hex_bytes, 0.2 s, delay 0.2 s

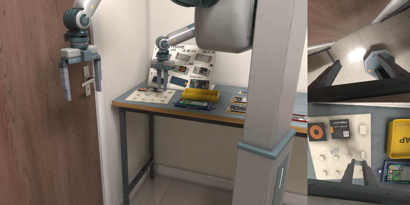R 47 473 1554, -1 100 1, 89 1 -45, 25. L -261 316 992, 0 100 0, 63 0 77, 128. Base. Camera 534, 0 34 94, 100 0 0

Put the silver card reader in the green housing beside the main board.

7B4A5A8427F78007B7D37800800800800800800000800800800
